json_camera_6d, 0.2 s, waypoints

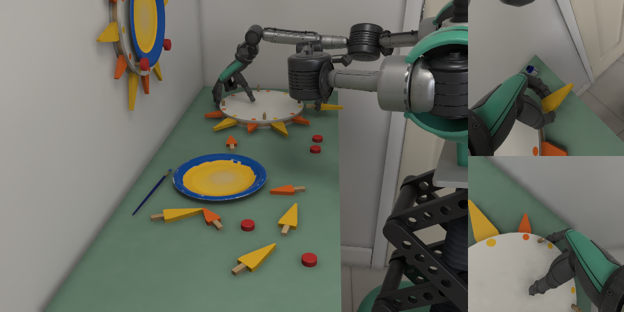R 3 -180 1586, 22 88 42, -95 10 30, 96, tips 16 -12 123, 23 106 124, 6 106 126, -10 40 66, -21 39 60. L 269 -162 1518, 3 89 45, -39 42 -82, 32, tips 15 -23 124, 24 -70 125, 6 -70 125, -10 -42 56, -22 -42 51. Base. Camera 603, -3 -89 -46
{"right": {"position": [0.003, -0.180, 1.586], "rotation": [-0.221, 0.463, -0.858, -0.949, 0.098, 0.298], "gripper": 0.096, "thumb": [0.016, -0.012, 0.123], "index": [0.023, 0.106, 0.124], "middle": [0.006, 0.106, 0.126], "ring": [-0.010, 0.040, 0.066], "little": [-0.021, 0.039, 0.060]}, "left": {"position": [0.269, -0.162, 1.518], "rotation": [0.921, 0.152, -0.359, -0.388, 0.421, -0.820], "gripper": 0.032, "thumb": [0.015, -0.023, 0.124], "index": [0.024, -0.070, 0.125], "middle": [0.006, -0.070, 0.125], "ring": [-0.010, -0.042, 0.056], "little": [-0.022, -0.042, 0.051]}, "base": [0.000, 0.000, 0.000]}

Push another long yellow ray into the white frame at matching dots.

{"right": {"position": [0.002, -0.180, 1.586], "rotation": [-0.221, 0.463, -0.858, -0.949, 0.098, 0.298], "gripper": 0.096, "thumb": [0.016, -0.013, 0.123], "index": [0.024, 0.106, 0.124], "middle": [0.006, 0.106, 0.126], "ring": [-0.010, 0.040, 0.065], "little": [-0.021, 0.039, 0.059]}, "left": {"position": [0.262, -0.152, 1.532], "rotation": [0.924, 0.152, -0.351, -0.381, 0.425, -0.821], "gripper": 0.018, "thumb": [0.016, -0.033, 0.122], "index": [0.023, -0.064, 0.124], "middle": [0.006, -0.065, 0.124], "ring": [-0.011, -0.043, 0.055], "little": [-0.022, -0.042, 0.051]}, "base": [0.000, 0.000, 0.000]}
